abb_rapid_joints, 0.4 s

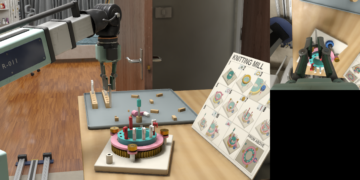R joints -4 102 69 69 0 -102 -59, 633 47 176, 1 1 -100, 90 -44 0, 12. Torso joints 666. Base. Camera -260 -863 479, 72 64 -24, 66 -75 -1
MoveAbsJ [-4.5,102.3,68.9,68.9,0.3,-102.0,-59.4], vmax, fine, tool0;
g_MoveTo 11.6;
Set_torso [666.1];
Set_base [0.0,0.0,0.0];

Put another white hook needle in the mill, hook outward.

MoveAbsJ [4.1,104.2,40.4,40.4,-0.6,-104.2,-47.5], vmax, fine, tool0;
g_MoveTo 0.0;
Set_base [0.0,0.1,0.0];
